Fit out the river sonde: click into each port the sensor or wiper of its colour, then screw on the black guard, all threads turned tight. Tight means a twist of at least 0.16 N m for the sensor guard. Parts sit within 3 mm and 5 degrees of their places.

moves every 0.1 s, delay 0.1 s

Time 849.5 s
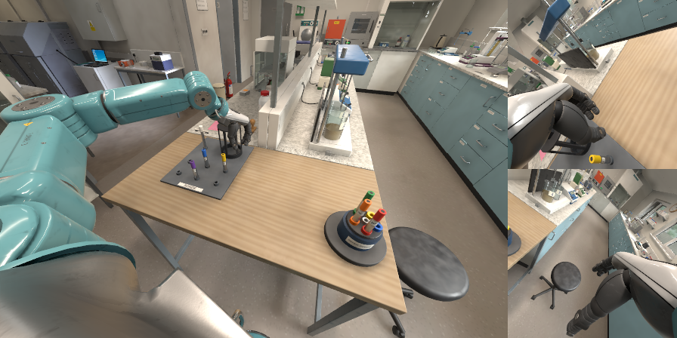C542 R636547249500600500555500583096t515488623i521606624m504606625e610517160 L481581381501600500435500424026t515474624i524433625m507433625e402537325 E534542

L464523522500492501500
L476525514500495500500
L488520507
L495510503501499500500
hold
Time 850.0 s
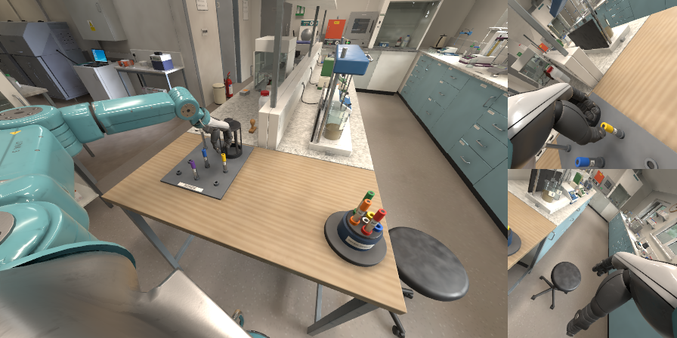C542 R636547249500600500555500583096t515488623i521606624m504606625e610517160 L467592390500600500443500418026t515474624i524433625m507433625e398539322 E534542

hold
hold
hold
L501500500
hold
hold
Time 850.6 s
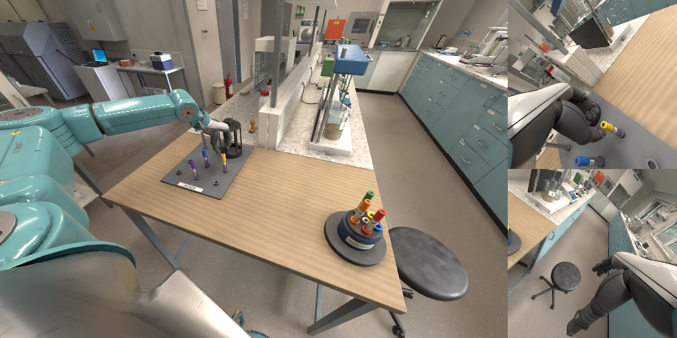C542 R636547249500600500555500583096t515488623i521606624m504606625e610517160 L467592390500600500443500418026t515474624i524433625m507433625e398539323 E534542

hold
L500506500
L500512500
L499515500
L499514500t500497500i500503500m500502500
L500514500t500495500i500505500m500504500
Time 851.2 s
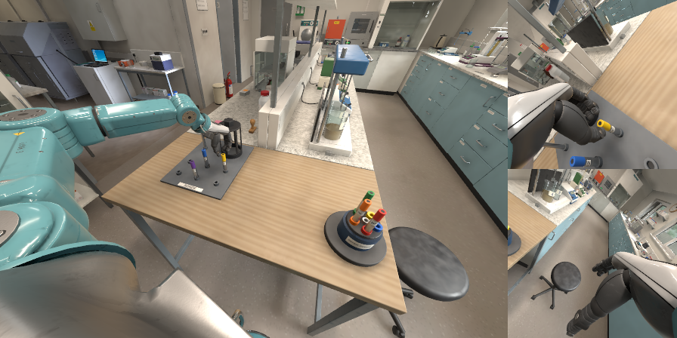C542 R636547249500600500555500583096t515488623i521606624m504606625e610517160 L467597390500600500443500418025t515474624i524433625m507433625e399540323 E534542

L500512500t500495500i500505500m500504500
L500509500499500500500t500495500i500506500m500504500
L500505500t500495500i500506500m500504500
Lt500495500i500506500m500504500
L500501500t500495500i500506500m500505500
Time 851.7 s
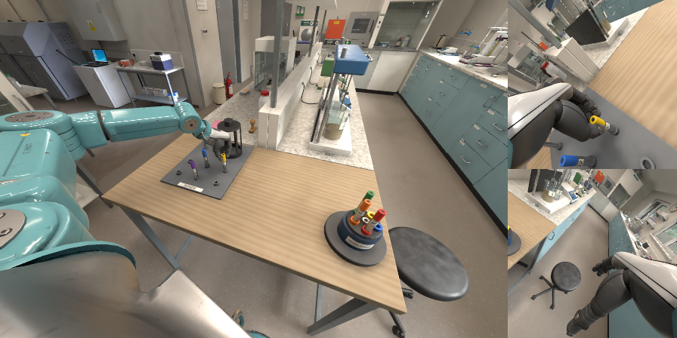C542 R636547249500600500555500583096t515488623i521606624m504606625e610517160 L467602390500600500443500418011t515467625i524441626m507439625e399541323 E534542

Lt500498499i500502499m500501500
Lt501493498i499503499m500502499
Lt501488496i499504498m499503498
Lt501487496i499506498m499504498
Li499507498m500506498
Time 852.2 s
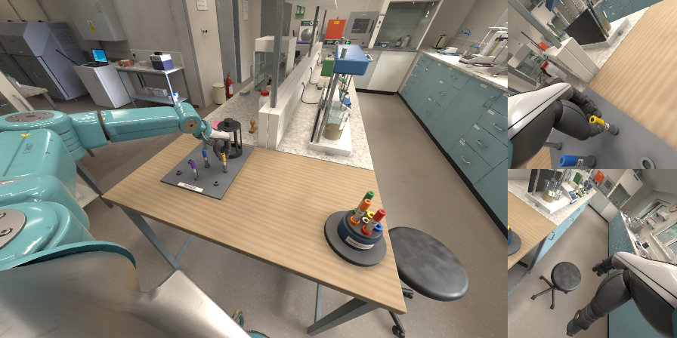C542 R636547249500600500555500583096t515488623i521606624m504606625e610517160 L467602390500600500443500418008t515465624i524443626m506441625e399541323 E534542

L500496500
L500490500
L505480498
L512470493
L523465486t502489497e504490504
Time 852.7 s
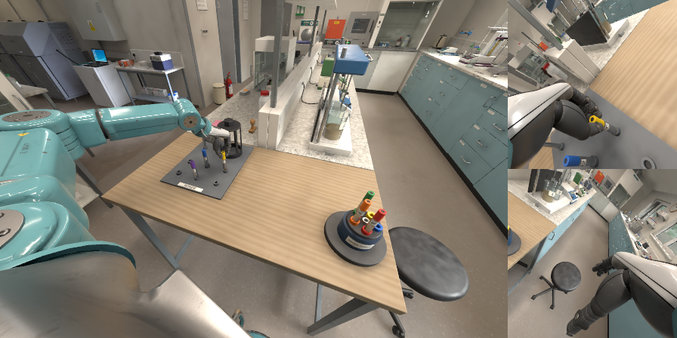C542 R636547249500600500555500583096t515488623i521606624m504606625e610517160 L469596389500600500443500418007t515465624i524444626m507441625e399540323 E534542

L532466480t502488496m499506497
L539470476
L542474475
L543476474i498506497
L544478473
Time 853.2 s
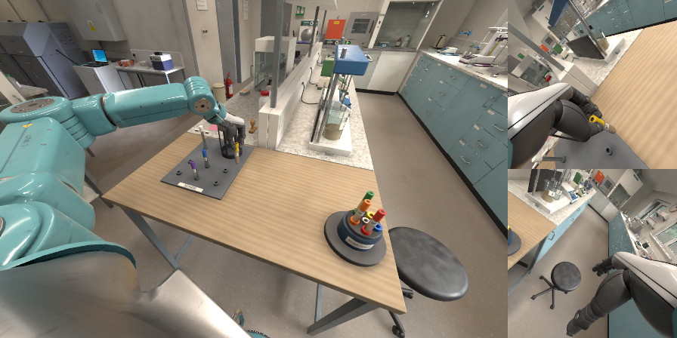C542 R636547249500600500555500583096t515488623i521606624m504606625e610517160 L484582379500600500443500418007t515464624i524444626m506441625e405537328 E534542

L544480473
L544480473e534487516
L544481473
L545480473
L545480473
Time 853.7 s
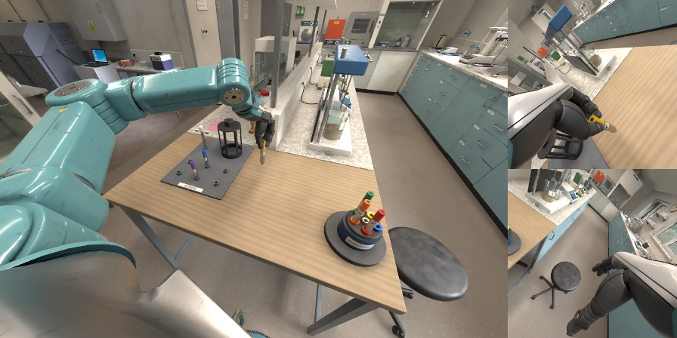C542 R636547249500600500555500583096t515488623i521606624m504606625e610517160 L507571365500600500444500417007t515464624i524443625m506441625e421532336 E534542

L544480473
Re500500500 L544480473e544483505
L544481473e545483502
L544480473e548482498
L544481473e546483495
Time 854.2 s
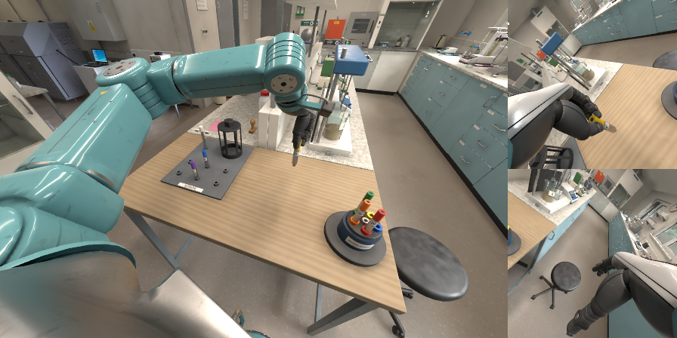C542 R636547249500600500555500583096t515488623i521606624m504606625e610517160 L533560350500600499443499417007t515464624i524443625m506441625e449522340 E534542

L545480473
L545480473
L545482472
L545486472
L545493472
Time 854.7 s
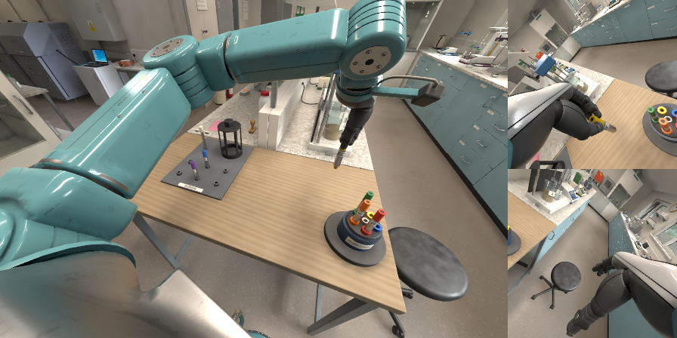C542 R636547249500600500555500583096t515488623i521606624m504606625e610517160 L554551337500600499444499417007t515464624i524443625m506441625e470516335 E534542

L545503472e543497477
L541517475e537503479
L534532480
L524544486
L515551491
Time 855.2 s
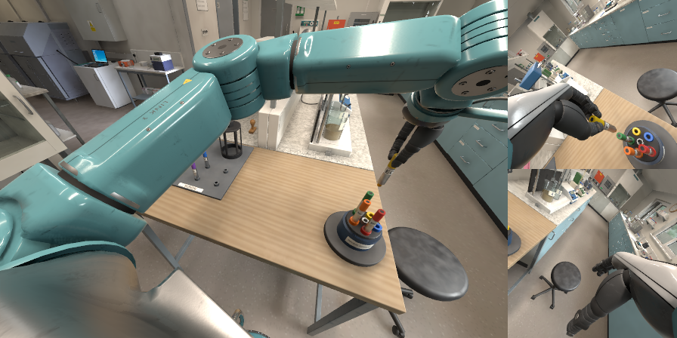C542 R636547249500600500555500583096t515488623i521606624m504606625e610517160 L576556324499600499444499417007t515464624i524443625m506441625e491517324 E534542

L508547495
L503538497500501499500
L501524499e501511502
L500511500e499501501
Le500499500
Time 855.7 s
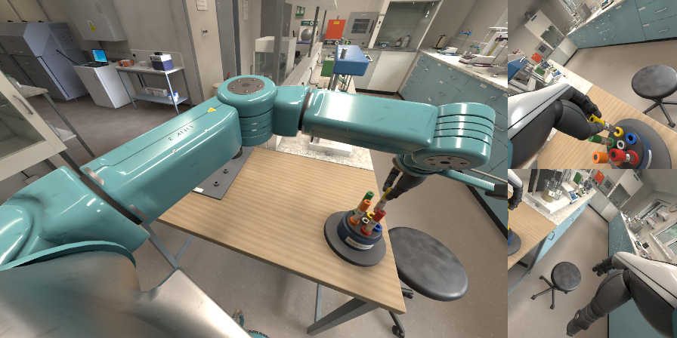C542 R636547249500600500555500583096t515488623i521606624m504606625e610517160 L580577321500600499443500418007t515464624i524443625m506441625e496528324 E534542

hold
L499500500
hold
hold
L500502500502500501500
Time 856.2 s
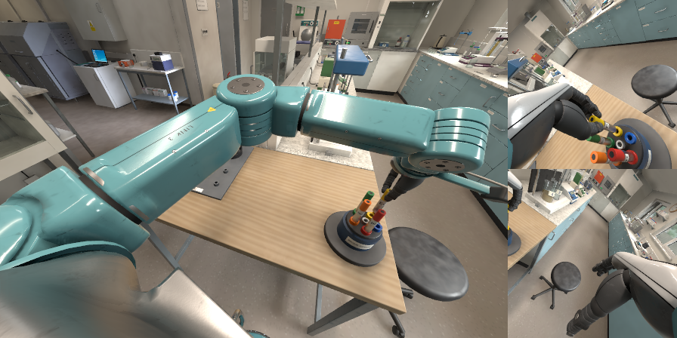C542 R636547249500600500555500583096t515488623i521606624m504606625e610517160 L580578321500600500443500418007t515464624i524443625m506441625e495528324 E534542

L501506500503500502500
L501508500
L500509500
L500508501
L500507500
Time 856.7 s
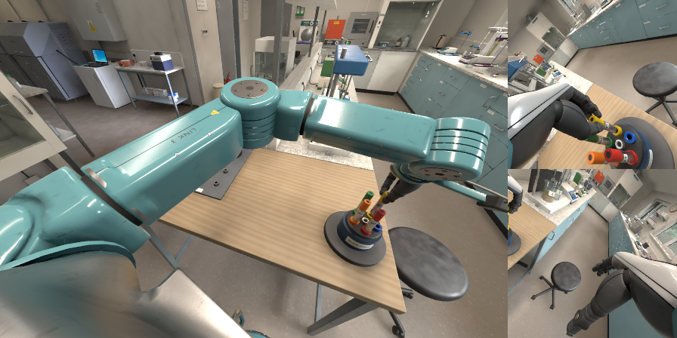C542 R636547249500600500555500583096t515488623i521606624m504606625e610517160 L580581321499600502443501418007t515464624i524443625m506441625e497529323 E534542

L500504500
hold
hold
Lt501492498i499505499m500505498
L500500500t500497499i500502499m500502499
L500499500t500501500i500499500m500499500
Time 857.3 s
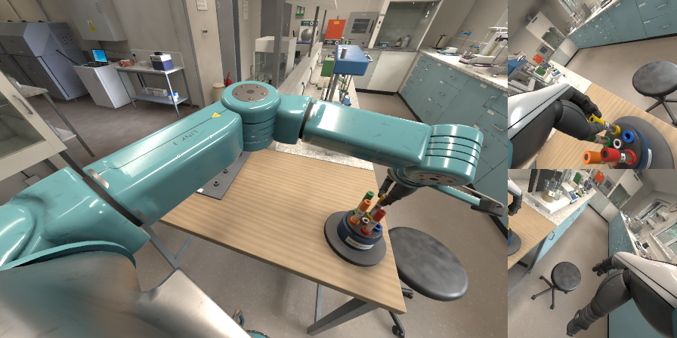C542 R636547249500600500555500583096t515488623i521606624m504606625e610517160 L580582321499600502443501418007t515464624i524443625m506441625e497530324 E534542

L500497500t500501500
L500490500t500501500i500498500m500498500
L500485501t500502500i500497500m500498500
L502484505499499499500t500506500i500493500m500494500
L504488509498499499500t500506500i500492500m500494500
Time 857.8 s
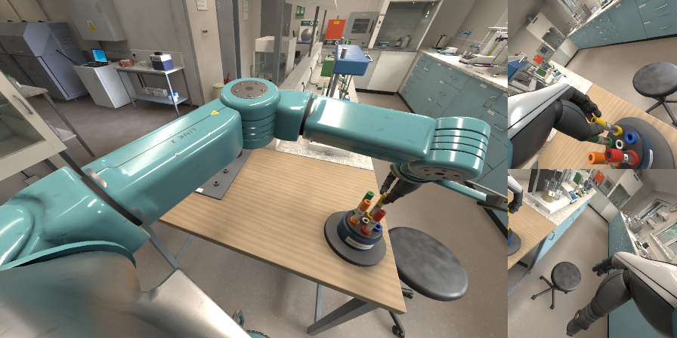C542 R636547249500600500555500583096t515488623i521606624m504606625e610517160 L580579322499600502443501418012t515467625i524441625m506439625e497528323 E534542

L506494513m500496500
L507500514
L505507509
L502511503
L500513499e499505501
